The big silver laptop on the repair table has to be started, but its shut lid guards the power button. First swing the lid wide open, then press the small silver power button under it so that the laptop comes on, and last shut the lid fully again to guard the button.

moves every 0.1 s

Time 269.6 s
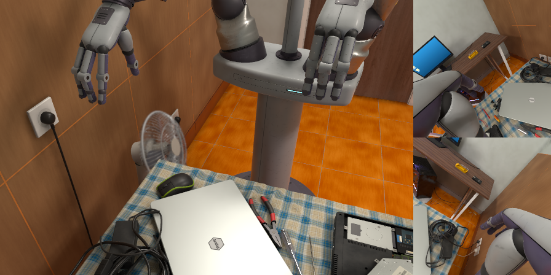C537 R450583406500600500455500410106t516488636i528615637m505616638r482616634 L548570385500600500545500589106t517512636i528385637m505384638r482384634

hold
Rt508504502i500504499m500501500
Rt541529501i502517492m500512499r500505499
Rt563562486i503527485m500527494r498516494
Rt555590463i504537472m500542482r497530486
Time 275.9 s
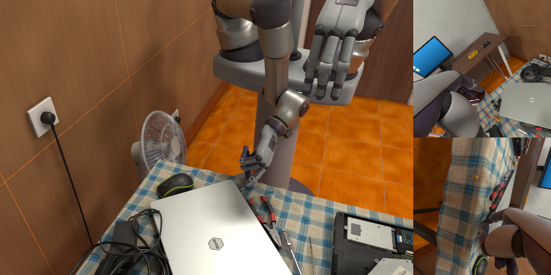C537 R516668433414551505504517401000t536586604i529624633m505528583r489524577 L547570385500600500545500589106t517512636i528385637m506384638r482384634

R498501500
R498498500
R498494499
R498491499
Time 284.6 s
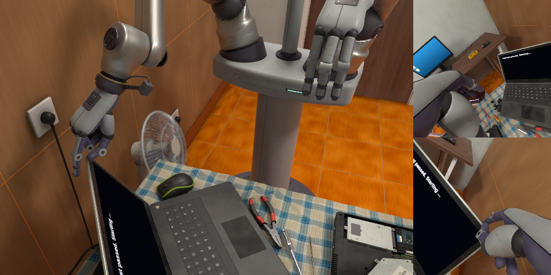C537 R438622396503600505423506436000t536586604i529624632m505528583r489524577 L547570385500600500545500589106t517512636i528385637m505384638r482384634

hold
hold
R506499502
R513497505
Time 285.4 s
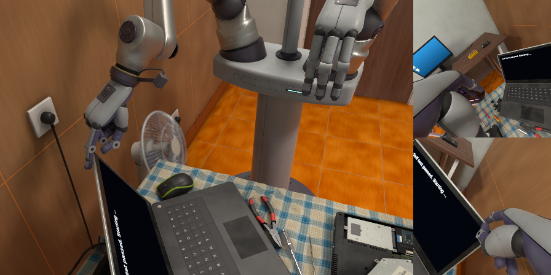C537 R446619399503600505423505437000t536586604i530628631m505528583r489524577 L547570385500600500545500589106t517512636i528385637m505384638r482384634

R535491512i500495502
R543492516i500495503
R547496518501498501500
R548501519501497501500i499493504
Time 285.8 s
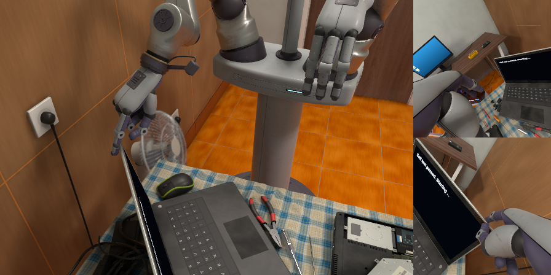C537 R462615405500600504422503437000t536586604i530632629m506528583r489524577 L548570385500600500545500589106t517512636i528385637m505384638r482384634

R548506519
R548511519502497499500i499490505
R547516519503497500500i499489505
R546518519i499489505
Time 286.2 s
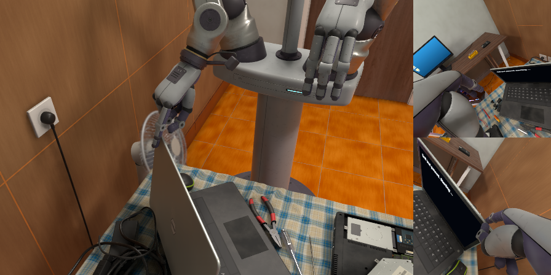C537 R482617413498600503424501435000t536586604i530626632m506528583r489524577 L548570385500600500545500589106t517512636i528385637m506384638r482384634

R544519518502499500500i499491503
R541522518i499492503
R538526517501499500500
R536529515501499501500
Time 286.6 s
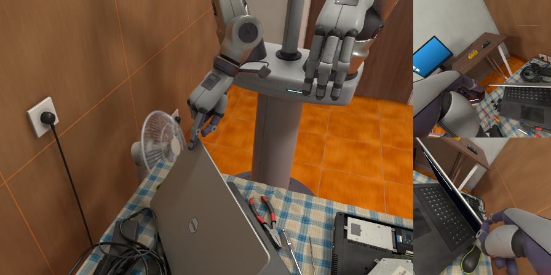C537 R499626420497600504425500434000t536586604i529621634m506528583r489524577 L547570385500600500545500589106t517512636i528385637m506384638r482384634

R533533514502499501500
R530535513502499500500
R527538511502499500500
R524540510502499501500
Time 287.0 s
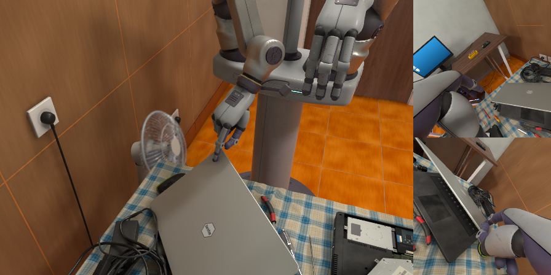C537 R513641425495600506426500433000t536586604i529619635m506528583r489524577 L548570385500600500545500589106t517512636i528385637m505384638r482384634

R520542508502499501500i500498500
R516542507503499501500
R511537505502499501500i500500499
R507529503501499501500i500502499
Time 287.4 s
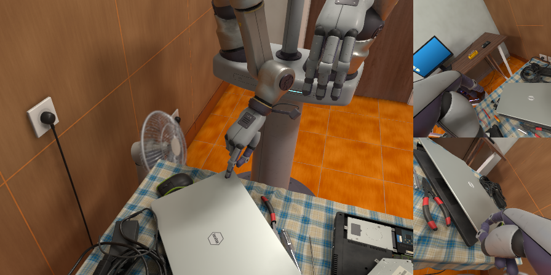C537 R520659428492599509427501432000t536586604i529618635m506528583r489524577 L548570385500600500545500589106t517512636i528385637m505384638r482384634

R504520501
R503514501i500502499
R501510501i500502499
R500506500
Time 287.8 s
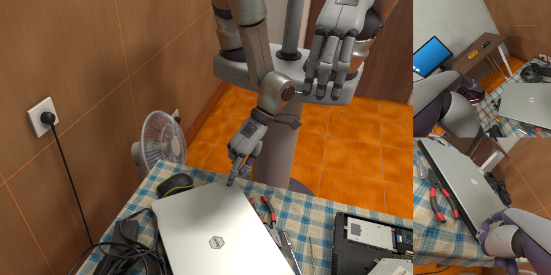C537 R521666429492599510427501432000t536586604i529621633m505528583r489524577 L548570385500600500545500589106t517512636i528385637m506384638r482384634

R500504500i500502500
R500503500
hold
R500502500i500504499
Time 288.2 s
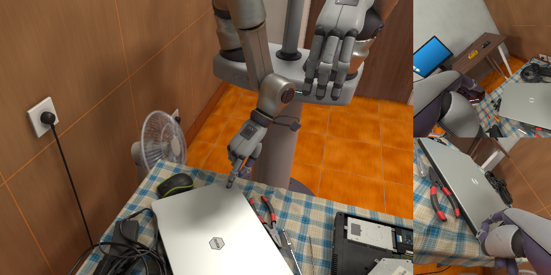C537 R521667429492599510427501432000t536586604i529623633m506528583r489524577 L548570385500600500545500589106t517512636i528385637m505384638r482384634

R500502500
R500502500
R500502500i500503498
R500502500i500502499
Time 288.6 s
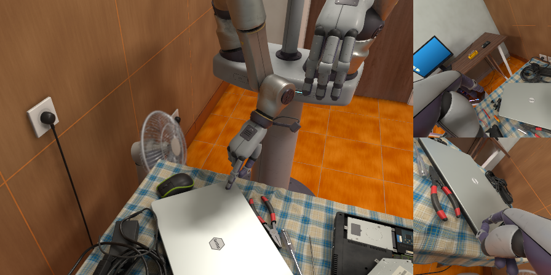C537 R521668429492599509427501432000t536586604i530626632m505528583r489524577 L548570385500600500545500589106t517512636i528385637m506384638r482384634

R500502500i500503498
R500502500i500500499
R500503500
R500504500i500497501
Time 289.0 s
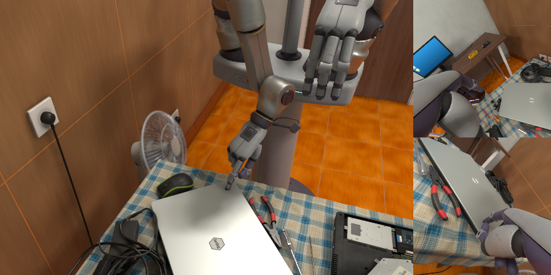C537 R521669429492599509427500432000t536586604i530628630m506528583r489524577 L548570385500600500545500589106t517512636i528385637m505384638r482384634

Ri500499501
Ri500498501
R500503501i500498501
Ri500496502
R500501501i500497502
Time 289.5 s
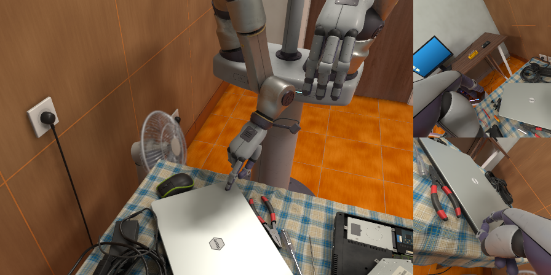C537 R521669428491599508427499432000t536586604i530627631m505528583r489524577 L548570385500600500545500589106t517512636i528385637m505384638r482384634

R501495501i500496502
R503486501i499495503
R507471502i500496502
R511460504i500499500
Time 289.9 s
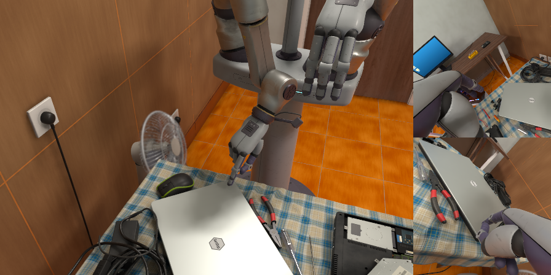C537 R523662429492599509427500432000t536586604i529622634m506528583r489524577 L547570385500600500545500589106t517512636i528385637m506384638r482384634

R516456506i500501499
R519456507i500502499
R517464507
R513474505
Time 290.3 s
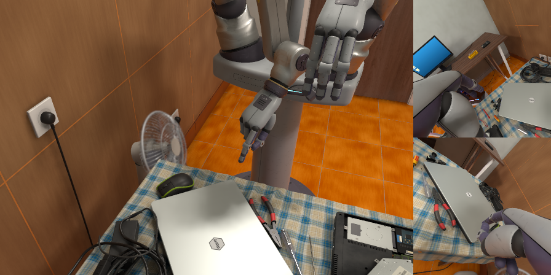C537 R530644432492599509427501432000t536586604i529624633m505528583r489524577 L548570385500600500545500589106t517512636i528385637m506384638r482384634

R507486503
R503496501
hold
hold
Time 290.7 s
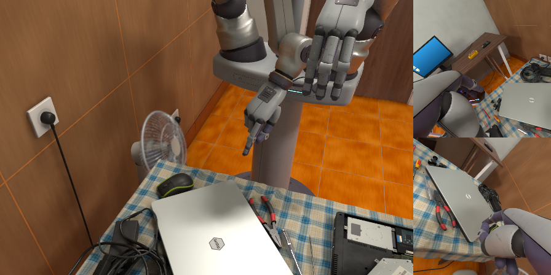C537 R532641433492599510427501432000t536586604i529624633m505528583r489524577 L548570385500600500545500589106t517512636i528385637m506384638r482384634

hold
hold
hold
hold
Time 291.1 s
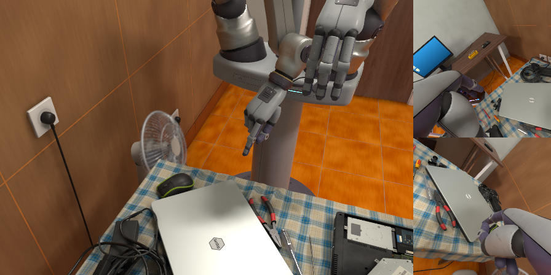C537 R532641433492599510427501432000t536586604i529624633m505528583r489524577 L548570385500600500545500589106t517512636i528385637m505384638r482384634

hold
hold
hold
hold
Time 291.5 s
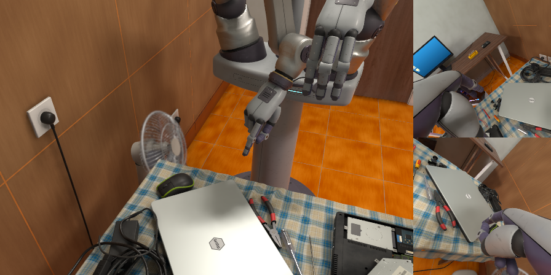C537 R532641433492599510427501432000t536586604i529624633m506528583r489524577 L548570385500600500545500589106t517512636i528385637m506384638r482384634

done
